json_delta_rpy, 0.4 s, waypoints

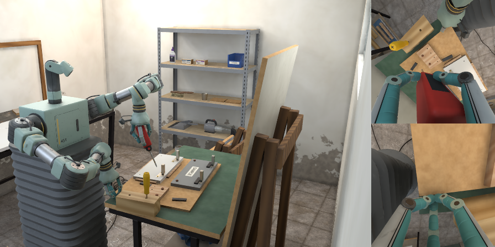R 331 36 24, 16 17 -97, 90 -42 7, 0, tips 0 -3 145, 6 7 148, -8 6 149. L 435 120 291, 4 -1 -100, -100 -1 -4, 30, tips 0 9 140, 15 -28 144, -28 2 144. Base. Camera 1343 -1160 859, -44 85 -29, 88 47 1

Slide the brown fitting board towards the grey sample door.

{"right": {"position": {"x": 1.5, "y": 6.9, "z": -2.0}, "rotation": {"roll": 0.5, "pitch": -0.2, "yaw": 0.2}, "grip": 0.39, "thumb": {"thumb_x": 0.0, "thumb_y": 31.1, "thumb_z": -27.6}, "index": {"index_x": -43.0, "index_y": -27.9, "index_z": -53.5}, "middle": {"middle_x": 44.2, "middle_y": -27.1, "middle_z": -53.9}}, "left": {"position": {"x": 0.6, "y": 2.1, "z": 0.4}, "grip": 0.10, "thumb": {"thumb_x": 3.0, "thumb_y": -5.0, "thumb_z": -4.0}, "index": {"index_x": -33.3, "index_y": 22.4, "index_z": -25.6}, "middle": {"middle_x": 32.9, "middle_y": -4.9, "middle_z": -10.0}}}
